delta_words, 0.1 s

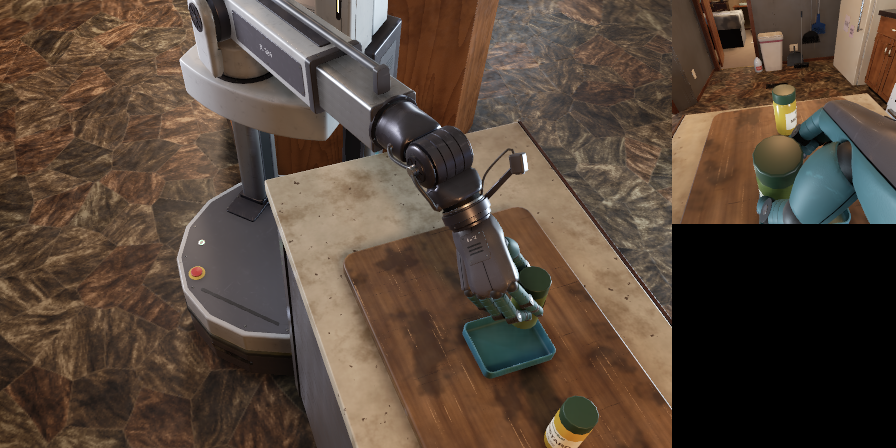R 264 738 480, 65 75 -7, -12 1 -99, 37, tips 15 17 122, 21 69 123, 4 70 123, -13 65 119, -28 64 108. Camera 856, 0 77 64, 100 0 0

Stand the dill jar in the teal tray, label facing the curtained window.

R left 17 down 3 near 21 cw 3 close 14t500507499i500495499m500496499r500498500l500500500
